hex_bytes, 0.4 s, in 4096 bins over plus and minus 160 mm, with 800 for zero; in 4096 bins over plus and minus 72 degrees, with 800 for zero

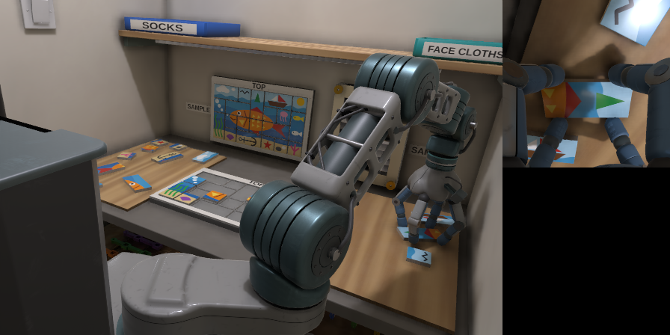R 425 429 741, 0 100 0, -70 0 72, 70, tips 0 -44 158, 45 0 158, 0 45 158, -45 0 158. Base. Camera 455, 2 37 93, 100 -6 0

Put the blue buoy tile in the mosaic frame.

8008007E8800800800BF48008BA7C46E380079E8006E37A09268007A0800800800
